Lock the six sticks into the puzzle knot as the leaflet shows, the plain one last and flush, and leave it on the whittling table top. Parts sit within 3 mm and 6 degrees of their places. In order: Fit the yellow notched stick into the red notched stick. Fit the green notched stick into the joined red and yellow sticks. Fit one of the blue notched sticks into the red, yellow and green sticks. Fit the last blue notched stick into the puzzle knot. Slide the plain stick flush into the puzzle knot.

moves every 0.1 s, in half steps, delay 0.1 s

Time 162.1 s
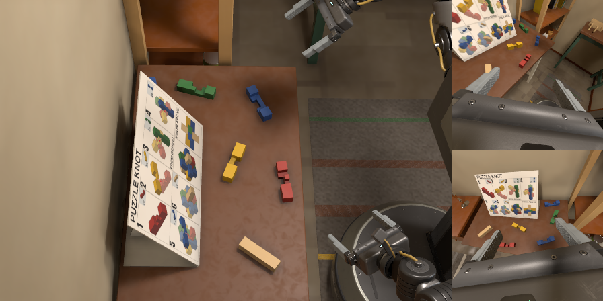C560 R546814507424561475468498595110e626758577 L577848399458551575587499550110e633832294

hold
B505500500
B517500500
B532500499
B546500499
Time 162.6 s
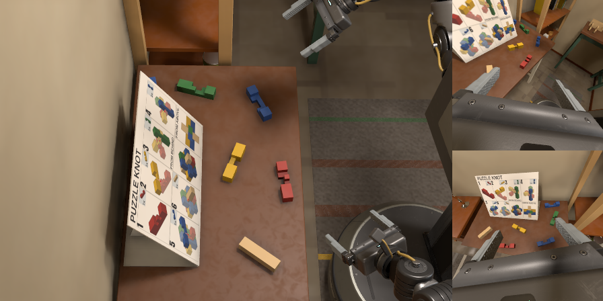C560 R544814506424560475468498595110e623758577 L574847398458550575587499550110e631832294

B554500499
B555500499
B550500499
B541500499
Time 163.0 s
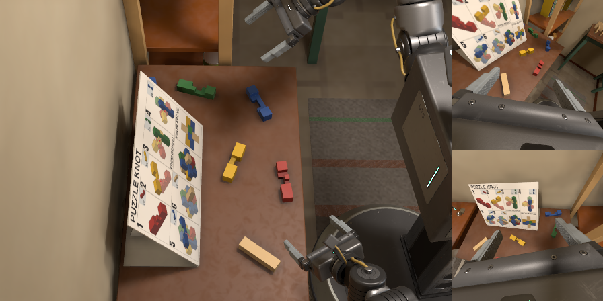C560 R520815503425561476468499595110e603758574 L550848395458551575587498549110e610832291

B527500500
hold
hold
hold
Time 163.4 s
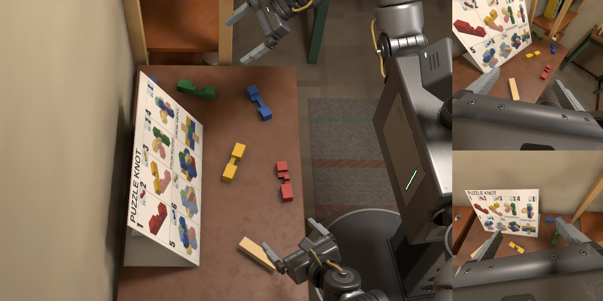C560 R510815502425561476468499595110e591758572 L541848394459551576587498549110e597832289

hold
hold
R488506511496500504460
R489508525490502510460
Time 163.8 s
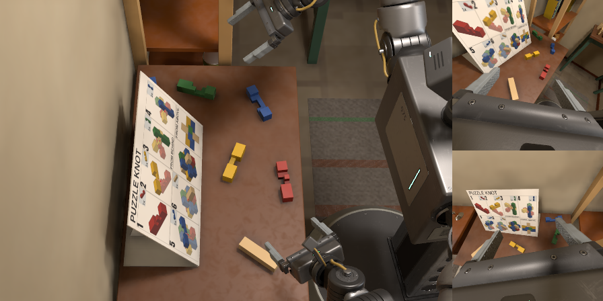C560 R511814502424561476468498595110e592758572 L542848394458551575587499549110e598832289

R488514543487502517460e507568558 L504498502
R482520553483504519460e532558553
R473526559481504521460e543566554 L500498500
R467532566479506521473e528622575
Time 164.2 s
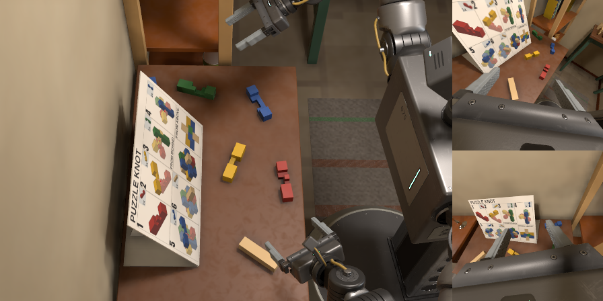C560 R508818511417549472470505595066e594769582 L542848394458551575587499549110e598832289

R467540566477508519500e504684584
R471546555482508511500
R472546541488506505500
R475542529492506500500
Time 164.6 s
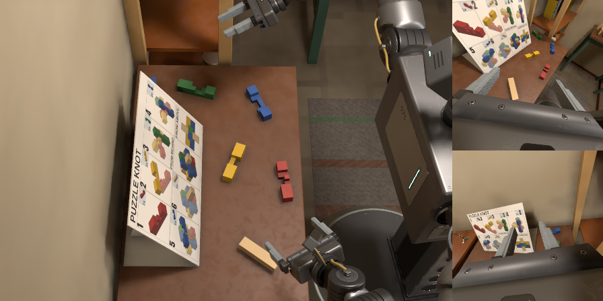C560 R502826523412536470473515595046e597799596 L542848394458551575587499549110e598832289

R475548525492508498500 L502502494
R467570530494512490500e453642486
R460596538495518480500e463588486
R459598530499518476500e457548478 L500500502
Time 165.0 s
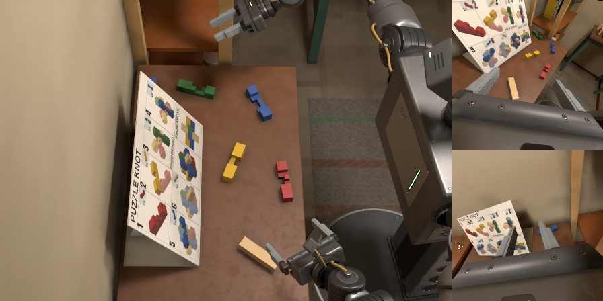C560 R495838529411538473480521596046e589831596 L542848393458551575587499549110e599832289

R465596518503518472500
R464596508507518470500e424534463
R464598506508520468500e418516460
R468596503510520465500e416504458
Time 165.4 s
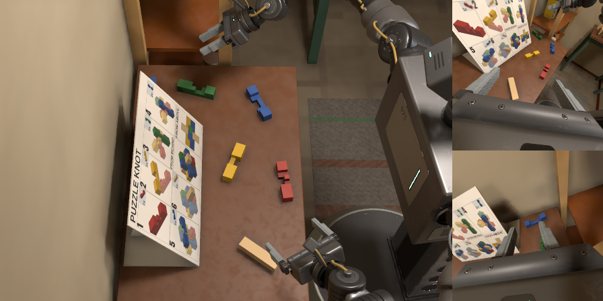C560 R487858532418555485496521598046e578840591 L542848393458551575587499549110e598832289

R472594501510518465500e418496452
R474590497510518465500e420486450 L502500500
R474588497512518465500e422472452 L502502498
R476584497512520465500e424458452
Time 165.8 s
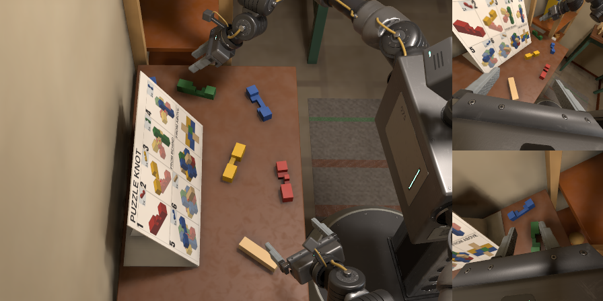C560 R481877532433574499513513598046e562840582 L542848393458551575587499549110e598832289

R478578497513518467500e430460449
R484562499511514475500e444470453
R490544498507510484500e462488464
R496524500504506490500e479494479 L502500502
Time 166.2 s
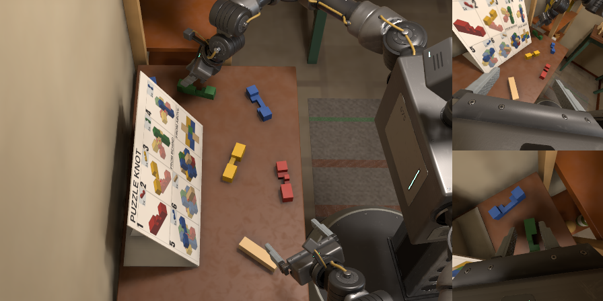C560 R477892531449585512525502597046e548833572 L542848393458551575587499549110e599832289

hold
hold
hold
R498514500e500500500
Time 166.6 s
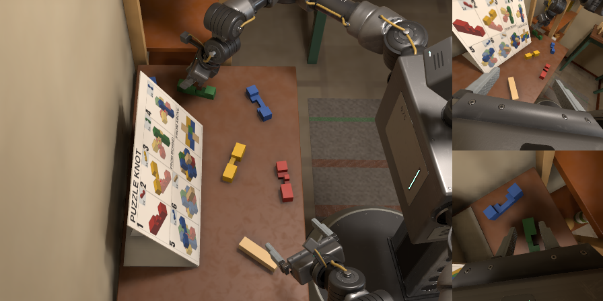C560 R476894531452587513527500596046e545832570 L542848393458551575587499549110e599832289

R494528502500498500500e502496504
R492538504e502498502
R490538506500498502500e502498500
R492538504
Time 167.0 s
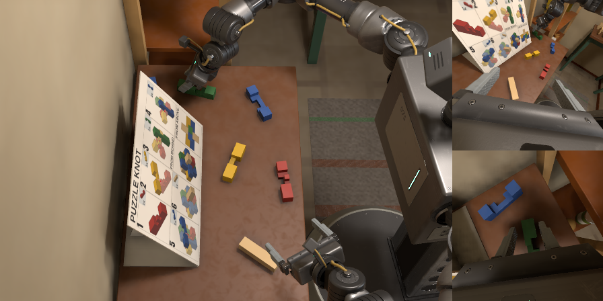C560 R475899532452587513526500596046e545832570 L542848393458551575587499549110e599832289

R492530502
R496518502500500500500
R498506500
hold
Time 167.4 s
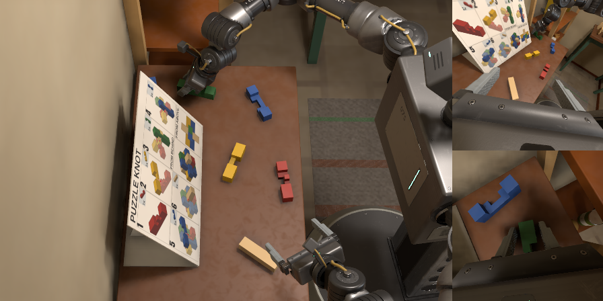C560 R474905533451586513526500597046e545833570 L542848393458551575587499549110e599832289

R500500498500500500460
R500500500500500500460
R500500500500500500460
R500500500500500500463
hold
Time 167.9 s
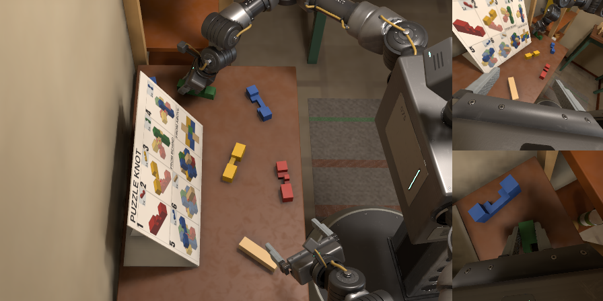C560 R474905532451586513526500597027e545833570 L542848393458551575587499549110e599832289

hold
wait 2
R502480500
R506458496
R519438477e490452496
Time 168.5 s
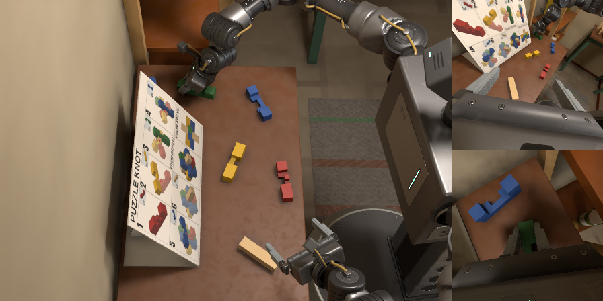C560 R474904532451586513526500597027e545833570 L542848393458551575587499549110e599832289

R534436454500500496500e477430481
R549454428500498494500e466424466 Le502496498
R560478409500498492500e460432448
R565494401500496492500e455432434
